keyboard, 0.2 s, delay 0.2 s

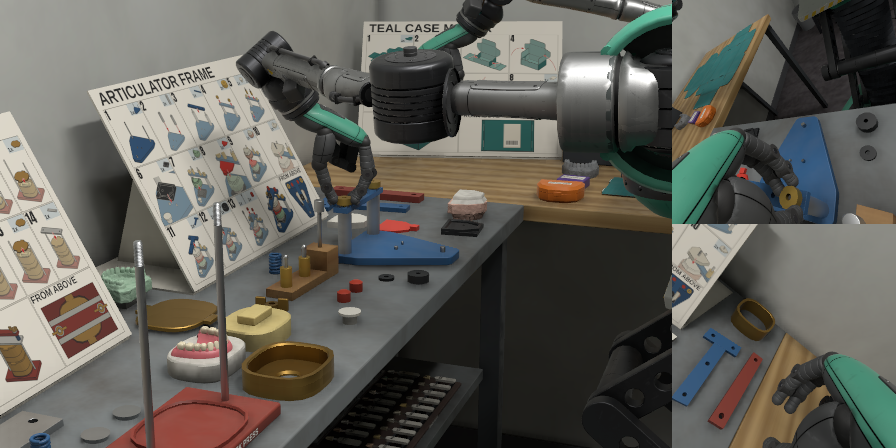R 168 304 1882, 0 100 1, -92 -1 39, 30, tips 15 24 124, 24 69 125, 6 70 125, -10 40 66, -22 39 59. L 6 378 1519, 0 100 1, -97 0 -24, 15, tips 15 -31 124, 24 -62 125, 6 -61 125, -10 -43 56, -22 -42 51. Base. Camera 479, 0 27 96, 100 1 0

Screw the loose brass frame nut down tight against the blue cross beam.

L> q1 z5 thumb 0 2 0 index 0 -2 0 middle -1 -3 0
